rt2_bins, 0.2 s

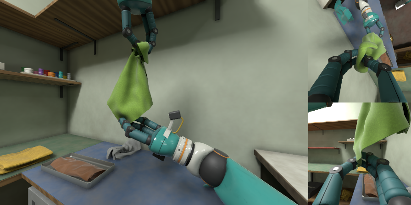R 427 240 1065, -13 92 37, 99 12 6, 0, tips 0 -6 147, 12 6 148, -12 4 147. L 456 202 1272, 35 0 -94, -81 50 -30, 0, tips 0 9 147, 12 -9 148, -12 -8 147. Base. Head 26 0. Camera 189 39 1117, 90 43 0, 43 -90 0

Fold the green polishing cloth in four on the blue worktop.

0 128 128 128 128 128 128 255 128 133 124 128 124 125 128 124 126 128 128 128 128 128 128 255 128 128 128 128 128 128 128 128 128 128 128 128 128 128
